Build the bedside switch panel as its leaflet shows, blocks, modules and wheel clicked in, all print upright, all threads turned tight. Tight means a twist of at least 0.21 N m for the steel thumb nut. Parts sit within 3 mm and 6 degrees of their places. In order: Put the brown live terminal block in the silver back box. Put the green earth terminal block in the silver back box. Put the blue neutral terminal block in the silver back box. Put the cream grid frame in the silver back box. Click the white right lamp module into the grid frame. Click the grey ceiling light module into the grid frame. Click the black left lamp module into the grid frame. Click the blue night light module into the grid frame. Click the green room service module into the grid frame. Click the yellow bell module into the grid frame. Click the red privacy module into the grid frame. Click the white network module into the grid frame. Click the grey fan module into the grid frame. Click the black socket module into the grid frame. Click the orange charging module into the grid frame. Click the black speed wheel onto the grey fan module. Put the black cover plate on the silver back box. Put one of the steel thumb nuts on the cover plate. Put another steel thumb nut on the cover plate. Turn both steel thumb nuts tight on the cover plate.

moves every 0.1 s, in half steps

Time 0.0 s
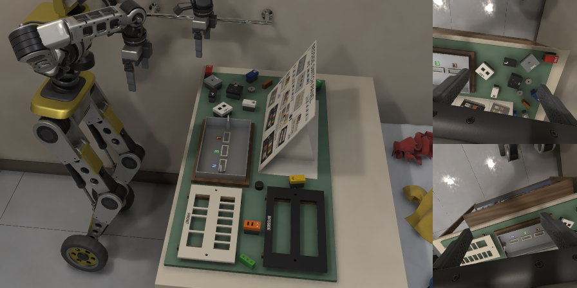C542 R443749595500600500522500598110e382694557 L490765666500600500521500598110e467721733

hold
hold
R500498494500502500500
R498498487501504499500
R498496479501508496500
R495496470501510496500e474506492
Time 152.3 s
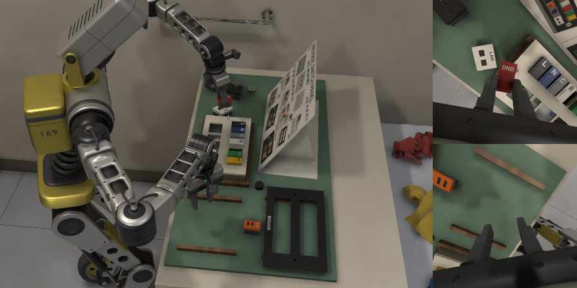C542 R492799515500600500417500444040e457744452 L508796629518598506534499406025e448727676

L521500381500548494500
L520502382503544494500
L521504384503538494500
L520508391501530496500
L514514411500520497500
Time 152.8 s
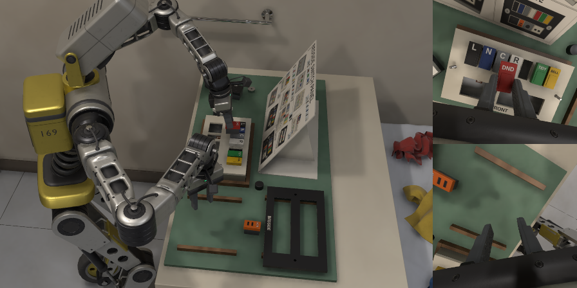C542 R492799515500600500417500444040e457744452 L514797597523597500495501400025e462729656

L511518438500512497500
L505518469500506497500
L501516490
L500508500
hold
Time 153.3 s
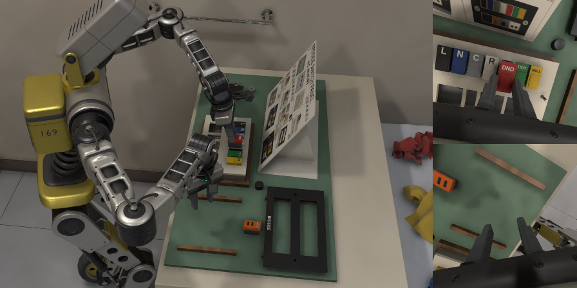C542 R492799515500600500417500444040e457744452 L515801588525597498489501401025e465731649

hold
hold
L503508500499500501500
L504516499
L503520497499500501500
L501516499
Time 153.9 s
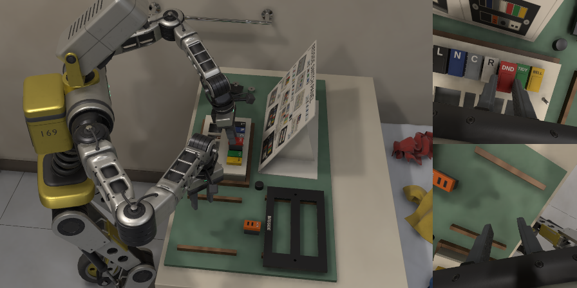C542 R492799515500600500417500444040e457744452 L516803588524597498489500401025e465733649

L500514500
L500512500
L500510500
L500508500
hold
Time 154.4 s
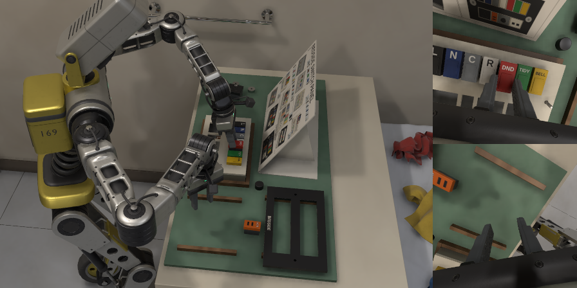C542 R492799515500600500417500444040e457744452 L516807588524597497489500401025e466735649

hold
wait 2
L500508500
L500516500500500500510
L499514501
hold
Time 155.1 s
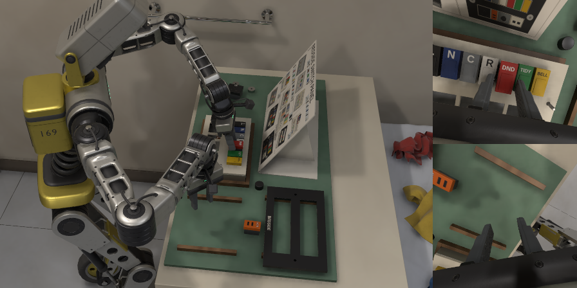C542 R492799515500600500417500444040e457744452 L516809588524597497489500401035e466736649

L500502500
hold
hold
L500488500
L501478499
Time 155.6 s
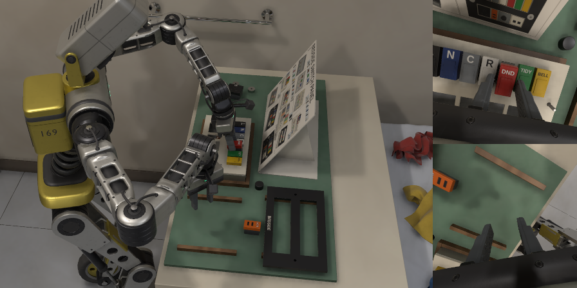C542 R492799515500600500417500444040e457744452 L516809588524597497489500401035e466736649

L507484499499500501500
L513494498
L510500498
L503500497
hold
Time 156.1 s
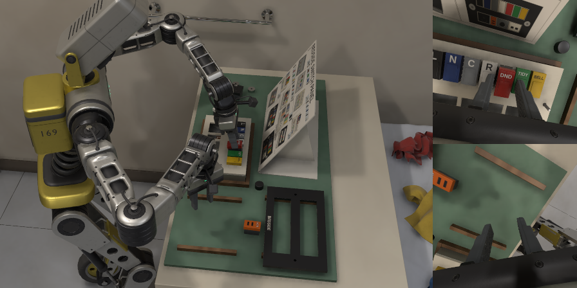C542 R492799515500600500417500444040e457744452 L518806588523597497489499401035e466735648

L500500500499500499465
hold
hold
hold
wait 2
L500500500501500501514
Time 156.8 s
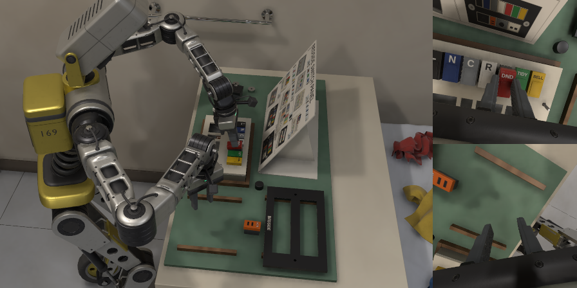C542 R492799515500600500417500444040e457744452 L518806588524597496489499401021e466735648

hold
hold
hold
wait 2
L497504500500500506500
L496510501502500510500
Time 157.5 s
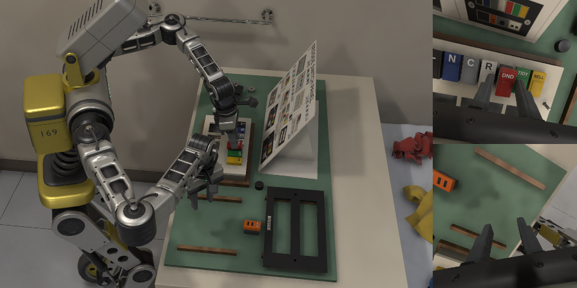C542 R492799515500600500417500444040e457744452 L517807588520598497489499401035e466736648

L497510500503500508500
L497508500501500507500
hold
L499502501
hold
L500500500500498500465
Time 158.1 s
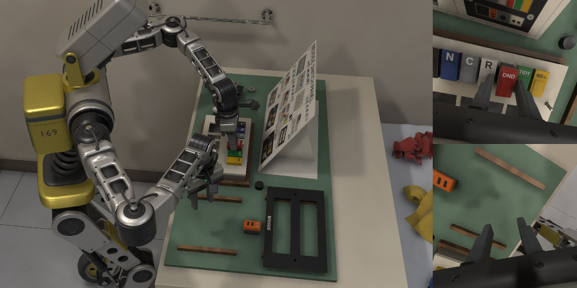C542 R492799515500600500417500444040e457744452 L517808588516599498489499401035e467737646

hold
hold
hold
L501500501501500504500
L503500500503500514500
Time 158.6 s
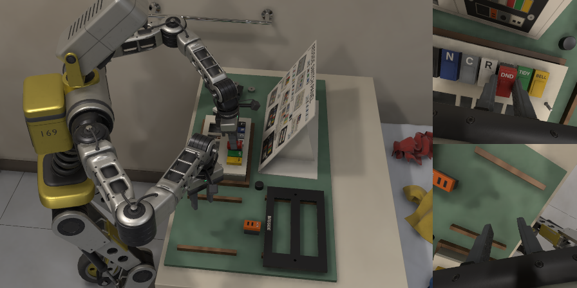C542 R492799515500600500417500444040e457744452 L517808588515599498490499401025e467737646

L504502499503500520500
L506502500502500521500
L503502500502500516500
hold
hold
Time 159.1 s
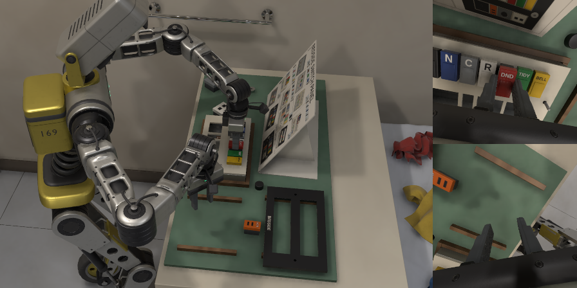C542 R492799515500600500417500444040e457744452 L518808588500600500490500400025e469740639

L499504501
L499508501500502503500
L500512503
L500516503501500501510
hold
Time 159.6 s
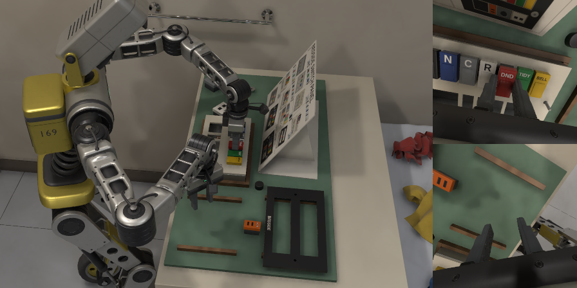C542 R492799515500600500417500444040e457744452 L518809588499600500489500401034e469741639

L500510500500500500500
hold
hold
hold
L501492499
L500480497
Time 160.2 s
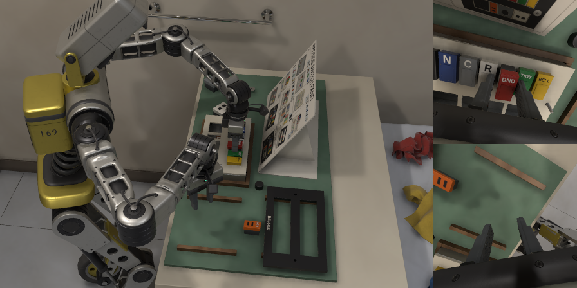C542 R492799515500600500417500444040e457744452 L518810588499600500489500401035e469741639

L499474496
L497478497
L499486499
hold
hold
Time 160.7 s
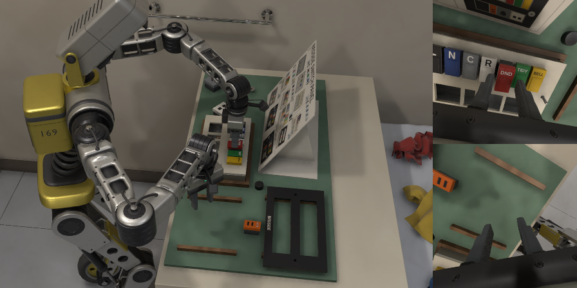C542 R492799515500600500417500444040e457744452 L517805588499600500489500401035e469738639

L500500500500500500465
hold
hold
hold
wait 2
L500506500
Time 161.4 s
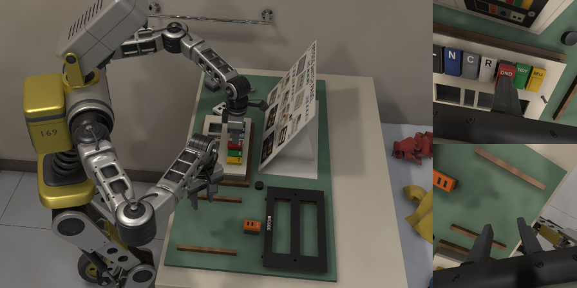C542 R492799515500600500417500444040e457744452 L517805588499600500489500401000e469738639

L500512500
L501516501
L504520501
L503528503
L501534501
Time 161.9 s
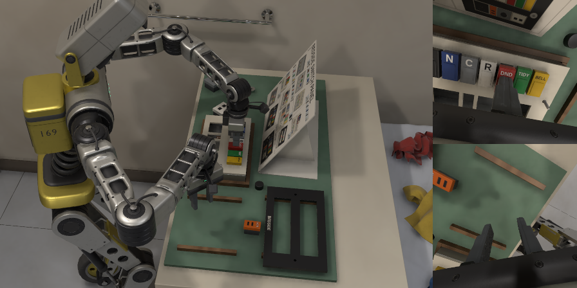C542 R492799515500600500417500444040e457744452 L518808588500600500490500401000e469740639

L501532501500500500500
L499540501
L500540503
hold
hold
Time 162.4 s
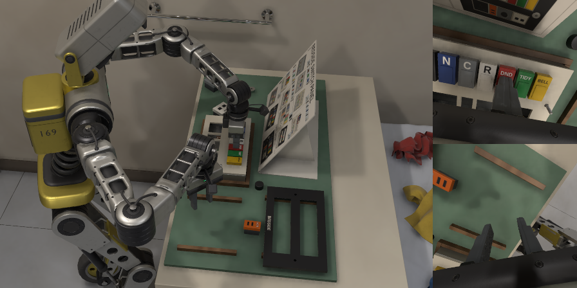C542 R492799515500600500417500444040e457744452 L518810588500600500490500401000e469742639

hold
L500546500
L500562500
L500564500
L507506501499500501510
L508506500499500501505
